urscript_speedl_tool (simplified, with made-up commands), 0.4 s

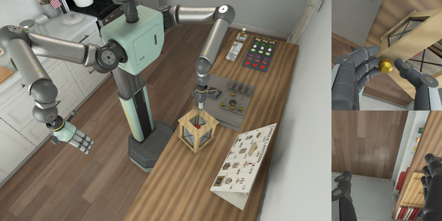R -449 765 414, 1 100 0, 97 -1 -25, 126, tips 0 -75 145, 23 74 147, 0 74 147, -23 74 147. L 152 966 755, 1 100 0, -6 0 -100, 26, tips 0 23 145, 23 -21 147, 0 -21 147, -23 -21 146. Base. Camera 1188, -5 80 60, 100 6 0

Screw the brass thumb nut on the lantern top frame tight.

right: speedl(in_tool([0.000, 0.000, 0.000, 0.00, 0.00, 0.00]), a=5)
right: rq_move(0)
right: set_thumb([0.000, 0.000, 0.000])
right: set_index([0.000, 0.000, 0.000])
right: set_middle([0.000, 0.000, 0.000])
right: set_ring([0.000, 0.000, 0.000])
left: speedl(in_tool([-0.006, -0.016, 0.001, 0.00, 0.01, -2.21]), a=5)
left: rq_move(202)
left: set_thumb([0.000, 0.000, 0.000])
left: set_index([0.000, 0.000, 0.000])
left: set_middle([0.000, 0.000, 0.000])
left: set_ring([0.000, 0.000, 0.000])
set_base([0.000, 0.000, 0.000])
